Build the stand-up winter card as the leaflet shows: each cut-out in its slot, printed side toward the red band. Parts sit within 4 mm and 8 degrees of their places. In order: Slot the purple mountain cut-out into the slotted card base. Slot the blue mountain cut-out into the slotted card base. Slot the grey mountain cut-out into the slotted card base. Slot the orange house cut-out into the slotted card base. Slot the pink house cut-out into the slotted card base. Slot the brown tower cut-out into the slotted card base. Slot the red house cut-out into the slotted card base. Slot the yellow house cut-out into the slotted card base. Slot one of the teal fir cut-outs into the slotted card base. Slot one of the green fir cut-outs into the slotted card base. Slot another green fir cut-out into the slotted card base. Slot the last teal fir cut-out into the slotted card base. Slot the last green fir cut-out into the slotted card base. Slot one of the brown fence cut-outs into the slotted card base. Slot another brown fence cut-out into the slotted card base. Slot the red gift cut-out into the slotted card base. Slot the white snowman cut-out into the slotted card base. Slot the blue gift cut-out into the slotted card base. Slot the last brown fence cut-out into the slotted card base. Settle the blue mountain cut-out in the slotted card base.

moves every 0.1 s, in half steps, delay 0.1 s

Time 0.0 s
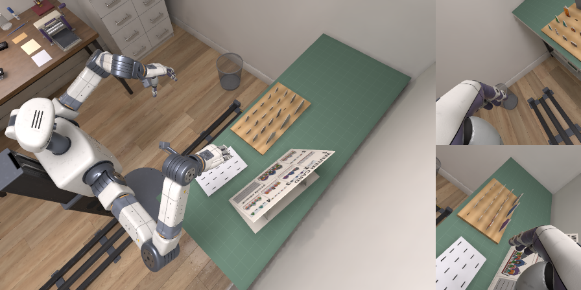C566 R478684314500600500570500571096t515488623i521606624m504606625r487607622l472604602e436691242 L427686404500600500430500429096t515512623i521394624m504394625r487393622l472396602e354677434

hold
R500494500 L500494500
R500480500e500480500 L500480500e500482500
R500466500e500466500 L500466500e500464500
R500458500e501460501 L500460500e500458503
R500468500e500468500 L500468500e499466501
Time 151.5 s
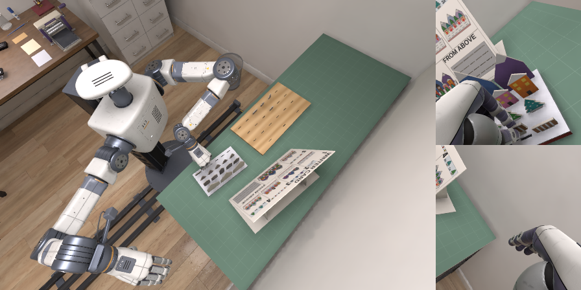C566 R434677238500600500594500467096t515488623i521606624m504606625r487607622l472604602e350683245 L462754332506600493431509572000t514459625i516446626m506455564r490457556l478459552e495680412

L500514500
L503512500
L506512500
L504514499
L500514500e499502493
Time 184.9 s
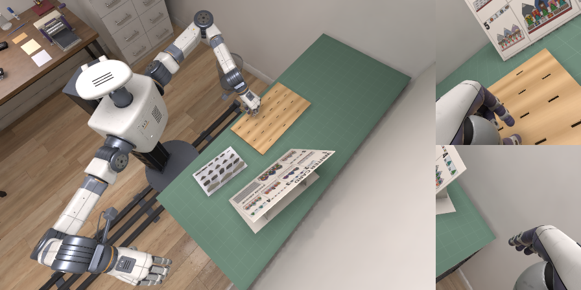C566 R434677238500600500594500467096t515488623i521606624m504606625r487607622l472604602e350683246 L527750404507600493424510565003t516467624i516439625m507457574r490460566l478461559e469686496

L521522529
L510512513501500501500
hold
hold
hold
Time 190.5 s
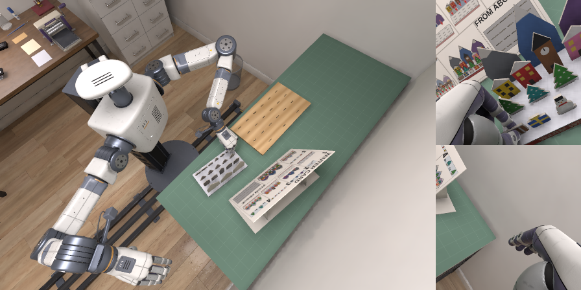C566 R434677238500600500594500467096t515488623i521606624m504606625r487607622l472604602e350683245 L494759355507599491433511573000t515461624i516448626m507455563r490457556l478459552e496689455

L500502503491500492500t500494498i501506498
L499502501491500494500t500498499i500502499
Lt500501500i500499500
Lt500503500i500497500
Lt500505500i499495500
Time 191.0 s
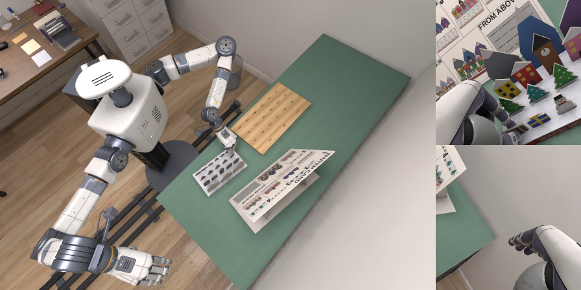C566 R434676238500600500594500467096t515488623i521606624m504606625r487607622l472604602e350683245 L493759355510599487433517573000t515462624i516447626m507455563r490457556l478459552e496691456

L500502500t500506500i499492499m500502503r500501502l500500502
Lt500503500i499494500m500501504r500503504l500501503
Lm500501508r500502506
L500486500r500501503l501503504
L500464500r500500502l501502503e497470506
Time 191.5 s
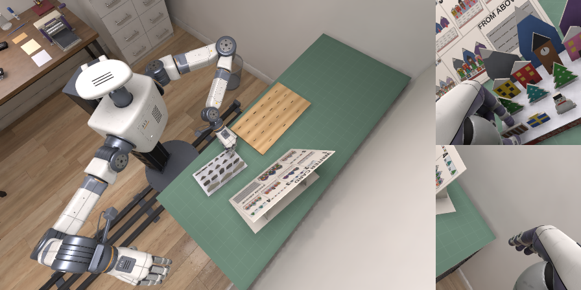C566 R434677238500600500594500467096t515488623i521606624m504606625r487607622l472604602e350683245 L493760355510599487433516573004t515467624i515439626m507457569r490460561l478460555e496692457

L500434500m499500502r500500502l501501503e493448507
L500412500m499500502e489438511
L500402492m500500502r500500502e487432504
L498402476503500500500m500500502r500500502l500500501
L498418451506502503500r500500502l500500501
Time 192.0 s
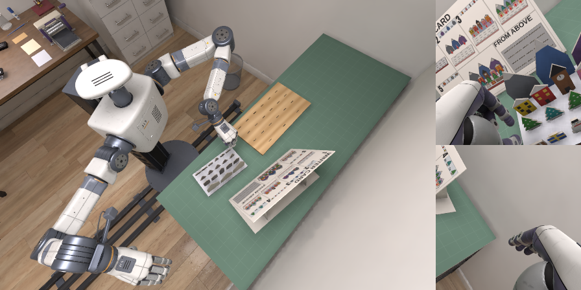C566 R434676238500600500594500467096t515488623i521606624m504606625r487607622l472604602e350683245 L493741355510599487433517573004t515467624i515439626m506457573r490459564l479461558e494680458

L496438424507502504500
L495454405507500507500e508456398
L493468398509500506500e503462388
L495474397509500506500e499472387
L493480395509502506500e495484388
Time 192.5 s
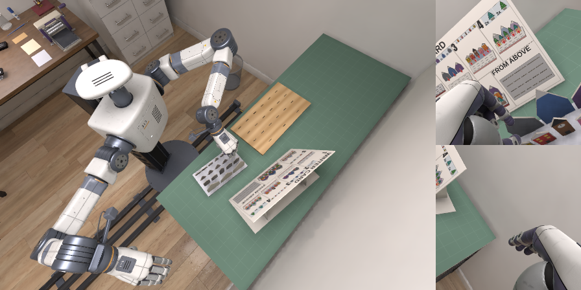C566 R434677238500600500594500467096t515488623i521606624m504606625r487607622l472604602e350683245 L492728335506600493434509574004t515467624i515439626m506457574r490459566l479461559e494667439

L495490408506500506500e493494404
L497510432504500504500
L498516462
L500512486
hold
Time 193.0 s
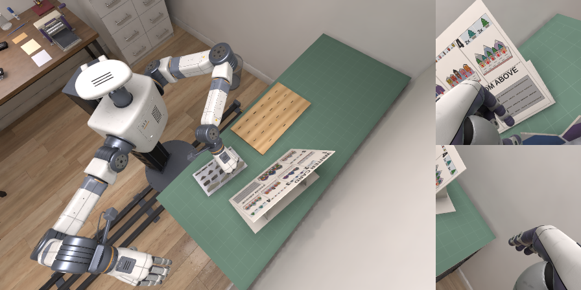C566 R434677238500600500594500467096t515488623i521606624m504606625r487607622l472604602e350683245 L491728317502600498433503575004t515467624i515439626m506457574r490459566l479461559e493667418

L501500501500500500500
hold
hold
L497518503494500494500
L496536507489500492500
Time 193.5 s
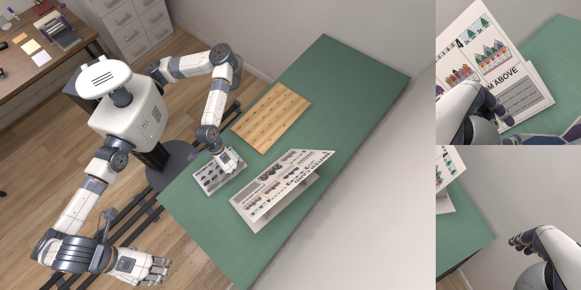C566 R434677238500600500594500467096t515488623i521606624m504606625r487607622l472604602e350683245 L491728317502600498433503575004t515467624i515439626m506457574r490459566l479461559e493667417

L496548507
L499544501
L499534499
L499520499e501508496
L497508503e500498503
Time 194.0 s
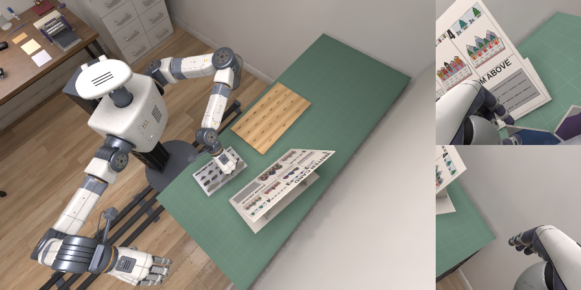C566 R434677238500600500594500467096t515488623i521606624m504606625r487607622l472604602e350683245 L491738318506600493434509574004t515467624i515439626m506457574r490459566l479461559e495672418

L496502507499500499500e499496504
hold
hold
hold
Lt500496500i500505500
hold
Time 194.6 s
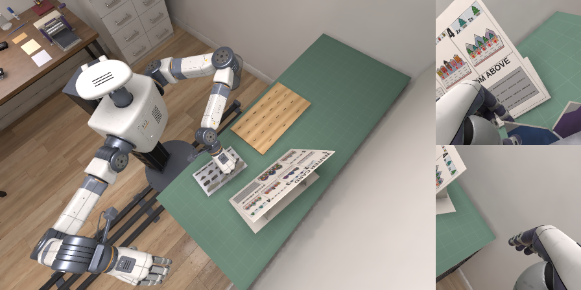C566 R434677238500600500594500467096t515488623i521606624m504606625r487607622l472604602e350683246 L490739319506600492434510574004t515467624i515439626m506457574r490459566l479461559e495672418

Li501506500
Lt500497501i501506500
Lt500497500i501506499
Lt500496500
Lt500501499i499495499
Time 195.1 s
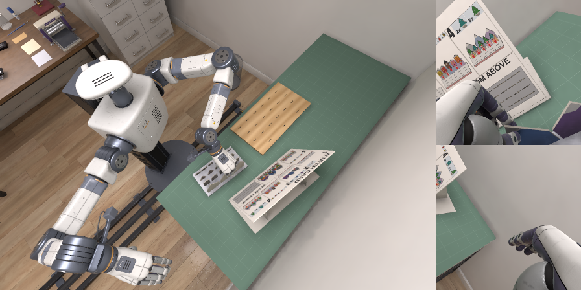C566 R434677238500600500594500467096t515488623i521606624m504606625r487607622l472604602e350683246 L490739319506600492434510574000t515463625i517447626m506457574r490459566l479461559e495672418

hold
Lt500502499i499494499
Lt500501500i499497500
Li500500501
hold
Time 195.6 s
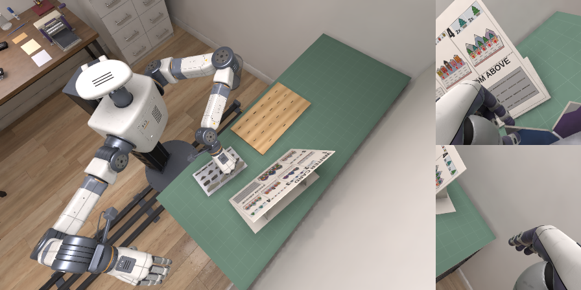C566 R434677238500600500594500467096t515488623i521606624m504606625r487607622l472604602e350683246 L490739319506600492434510574000t515464624i516441625m506456574r490459566l479461559e495672418

hold
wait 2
L500498500t500503500i499497499
L499490501
L499470501
L499450501
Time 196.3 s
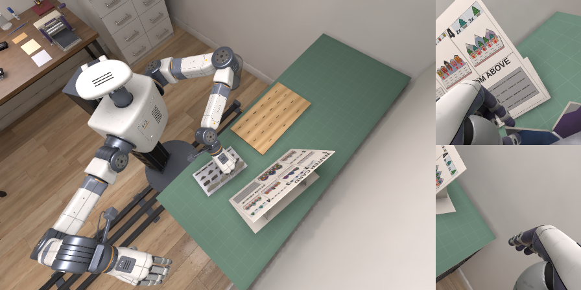C566 R434677238500600500594500467096t515488623i521606624m504606625r487607622l472604602e350683246 L490738319506600492434510574002t515466624i516441625m506456574r490459566l479461559e495672419

L499436501
L496428507e487458516
L485420530e485450536
L472416554e484448554
L458424577e484454574
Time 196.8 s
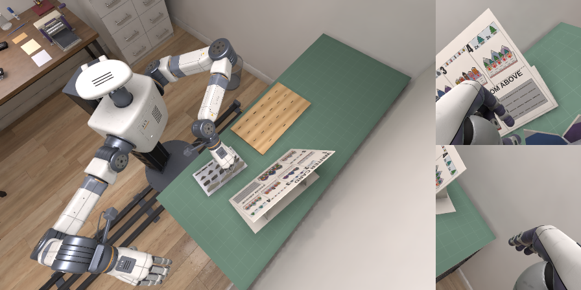C566 R434677238500600500594500467096t515488623i521606624m504606625r487607622l472604602e350683245 L489723321506599492434510574003t515467624i516440625m506456574r490459566l479461559e492663423

L451438590e482464581
L447450597e480470586
L449458595e477476586
L457474578e479484569
L469492557
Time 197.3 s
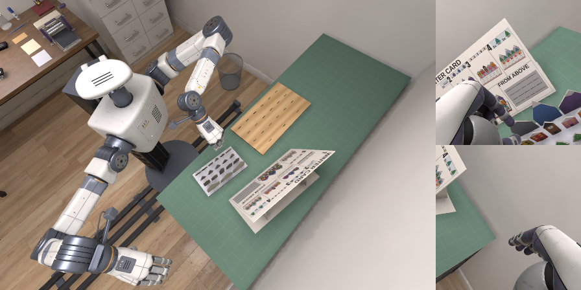C566 R434677238500600500594500467096t515488623i521606624m504606625r487607622l472604602e350683245 L477707342507599492434511574003t515467624i516440625m506456574r490459566l479461559e488654443

L485502530
L496502510
hold
hold
hold
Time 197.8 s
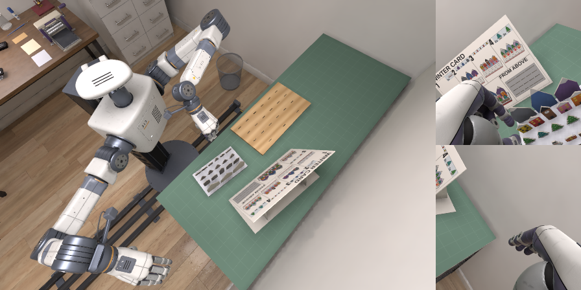C566 R434677238500600500594500467096t515488623i521606624m504606625r487607622l472604602e350683245 L473706350506599492434510574003t515467624i516440625m506456574r490459566l479461559e486654449

L506492489501500501500
L515486473
L531496446503500503500
L542512426504500501500
L547526415506500503500
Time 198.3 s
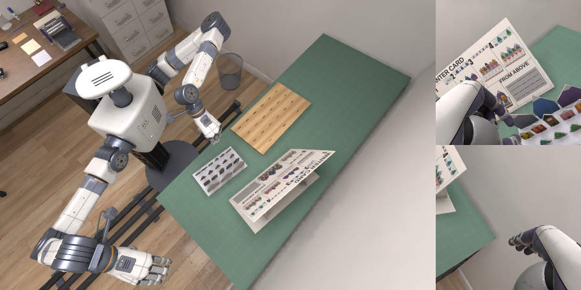C566 R434676238500600500594500467096t515488623i521606624m504606625r487607622l472604602e350683245 L477705343505600494434508574003t515467624i516440625m506456574r490459566l479461559e487653445

L547532415504500504500e513516421
L544540418503500503500e511520424
L543546422501500501500e511526426
L538562430501500501500e514538432
L531572446501500501500e512540445
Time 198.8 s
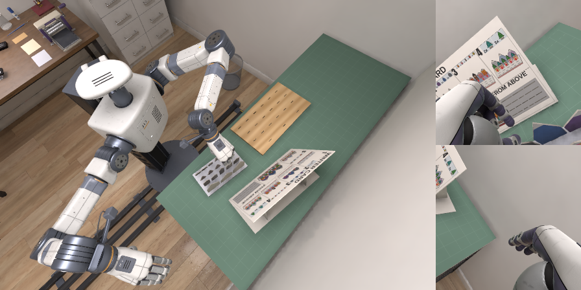C566 R434676238500600500594500467096t515488623i521606624m504606625r487607622l472604602e350683246 L488714323502600498434503575003t515467624i516440625m506456574r490459566l479461559e490658425

L520574469e511538463
L508562489500500500500e510530482
L501538499
L499516501
hold
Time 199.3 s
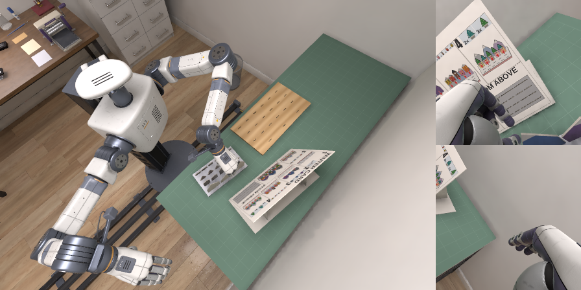C566 R434676238500600500594500467096t515488623i521606624m504606625r487607622l472604602e350683245 L491728317501600499434502575003t515467624i516440625m506456574r490459566l479461559e493666417

hold
hold
L499518504494500494500
L494536509487500490500
L494548509489500492500
L496544504
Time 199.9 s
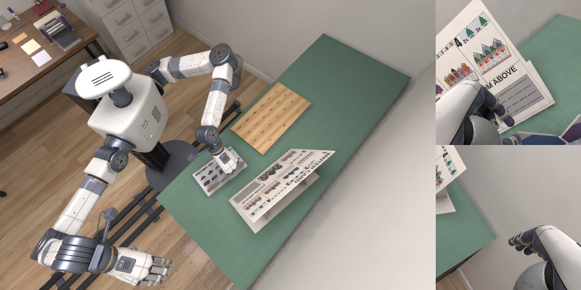C566 R434677238500600500594500467096t515488623i521606624m504606625r487607622l472604602e350683245 L491731318505600495434507575003t515467624i516440625m506456574r490459566l479461559e494668418

L499532499
L499522499
L499508501e499498499
L496502507
hold
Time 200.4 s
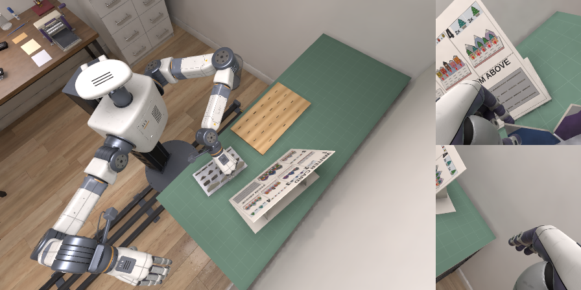C566 R434677238500600500594500467096t515488623i521606624m504606625r487607622l472604602e350683245 L491739318506600493434510574003t515467624i516440625m506456574r490459566l479461559e495672418

hold
hold
Lt500496501i500503501
hold
Lt500495500i500504500
Lt500494500i501506500
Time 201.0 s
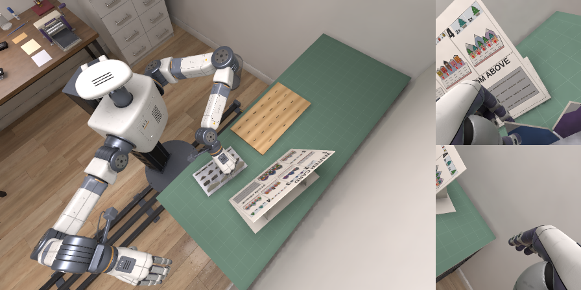C566 R434677238500600500594500467096t515488623i521606624m504606625r487607622l472604602e350683245 L490739319506600493434510574000t515464625i516441626m506457574r490459566l479461559e495671418

Lt500494500i501506500
Lt500495500i501506500
Lt500497499i500504499
Lt501501499i500500499
Lt500505499i499496499
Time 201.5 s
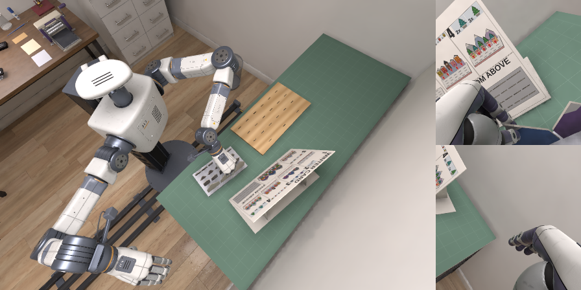C566 R434677238500600500594500467096t515488623i521606624m504606625r487607622l472604602e350683245 L490738319506600493434510574000t515460625i516446626m506457574r490459566l479461559e495671418

Lt500506499i499494499
Lt500506499
Lt500503500
hold
hold
